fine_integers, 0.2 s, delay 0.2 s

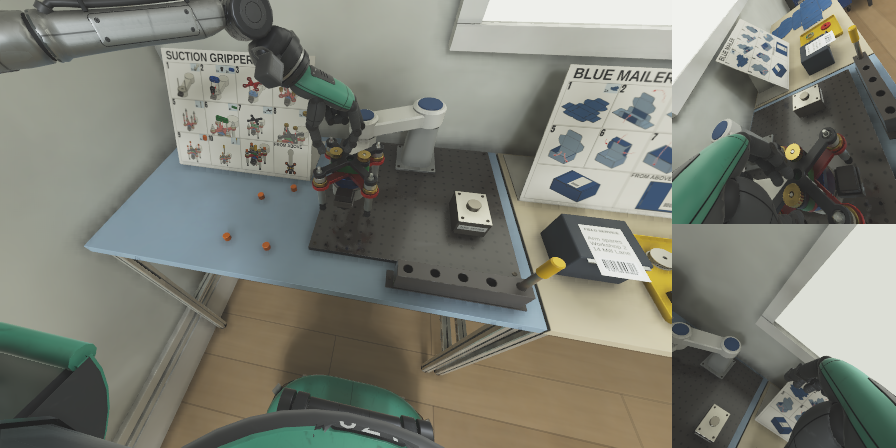R 478 -213 498, 0 -1 -100, 100 0 0, 96, tips 15 -12 123, 21 106 124, 4 106 125, -13 107 122, -28 104 102. L 527 101 199, 0 0 -100, -38 92 0, 32, tips 15 -23 125, 23 -70 125, 6 -71 125, -10 -40 66, -21 -39 60. Base. Head 11 45. Camera 139 16 481, 59 14 -80, 19 -98 -3
47787,-21287,49773,22176,22183,-37,9600,1494,-1203,12306,2112,10564,12424,394,10632,12533,-1255,10668,12163,-2815,10436,10223,52733,10131,19946,-6150,30769,67,3224,1481,-2313,12473,2325,-7003,12495,636,-7069,12479,-996,-3995,6588,-2116,-3934,5966,0,0,0,1939,7837

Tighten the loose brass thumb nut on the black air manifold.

47792,-21293,49773,22176,22184,-37,9600,1492,-1200,12307,2113,10562,12425,393,10631,12533,-1256,10666,12164,-2815,10434,10224,52761,10128,19407,-6157,30761,48,3164,1498,-2314,12478,2326,-6983,12491,652,-7040,12463,-999,-3999,6605,-2162,-3926,5904,1,1,1,1938,7835
